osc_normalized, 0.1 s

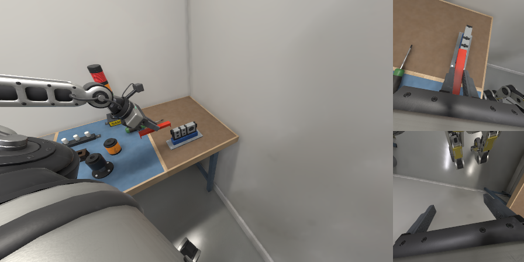R 236 -155 327, 0 0 -100, 0 100 0, 110. L 341 413 135, 56 -21 -80, -36 -93 0, 19. Base. Head 35 42. Camera 108 48 468, 61 43 -67, 57 -82 0

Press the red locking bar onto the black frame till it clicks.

[0.000, 0.000, 0.000, 0.000, 0.000, 0.000, -1.00, 0.125, -0.062, 0.014, -0.001, -0.007, -0.014, 0.82, 0.000, 0.000, 0.000, 0.000, 0.000]
